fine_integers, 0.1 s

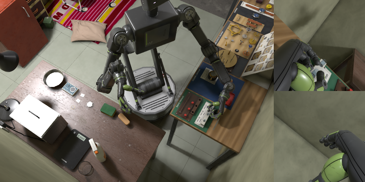R 491 -301 1249, 84 54 -7, 54 -84 6, 96, tips 15 -12 123, 21 106 124, 4 106 125, -13 107 122, -28 104 102. L 588 139 853, -8 -95 -30, -100 9 -1, 5, tips 18 -33 106, 18 -61 108, 7 -43 74, -10 -41 65, -21 -39 59. Base. Camera 951 -455 2338, -42 15 -90, 40 92 -3
49139,-30051,124898,-19726,-6390,-18697,9600,1494,-1203,12306,2112,10563,12425,394,10631,12533,-1255,10667,12163,-2814,10435,10223,58840,13868,85314,13503,-14796,10019,479,1756,-3264,10611,1816,-6149,10784,670,-4337,7379,-1012,-4088,6547,-2123,-3938,5914,0,0,0

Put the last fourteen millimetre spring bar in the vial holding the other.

49135,-30044,124901,-19719,-6395,-18707,9600,1492,-1200,12307,2112,10562,12425,393,10631,12533,-1256,10666,12164,-2815,10434,10224,58511,13417,86473,13508,-15248,9872,162,1756,-3413,10561,1816,-5849,10734,670,-4371,7322,-1013,-3993,6585,-2106,-3890,5926,2,-1,0
